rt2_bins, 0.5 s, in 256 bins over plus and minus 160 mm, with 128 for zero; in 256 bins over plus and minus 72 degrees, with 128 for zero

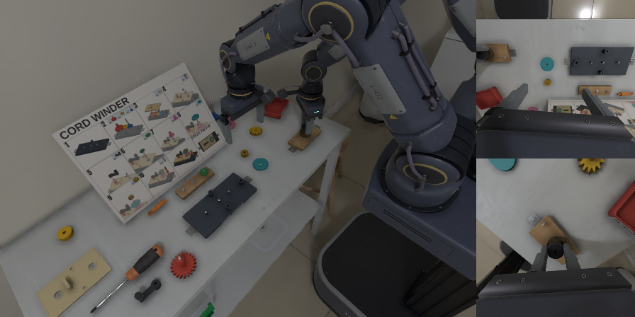R 425 90 53, 0 0 -100, 86 -52 0, 31. L 472 317 164, 0 0 -100, 0 100 0, 110. Base. Camera 5 697 696, 55 -40 -74, -66 -75 -8

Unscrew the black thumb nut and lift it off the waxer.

0 128 128 128 128 128 181 255 128 128 128 128 128 128 0 128 128 128
